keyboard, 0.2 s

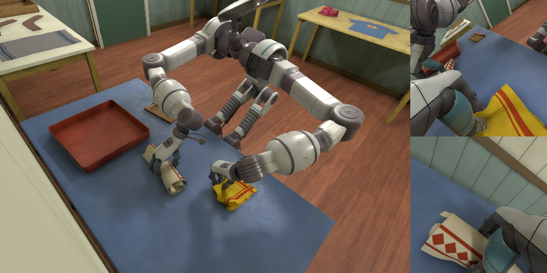R -111 834 634, -8 100 -4, -81 -9 -57, 56, tips 21 15 154, 30 93 155, 6 91 155. L 131 854 585, 0 100 -2, 75 -1 -66, 2, tips 22 -37 153, 30 -59 154, 6 -60 154. Base. Camera 877, 5 70 71, 100 -8 0

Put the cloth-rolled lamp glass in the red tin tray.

R> r18 x15 index 0 -2 0 middle 0 -2 0 L> r3 w1 x2
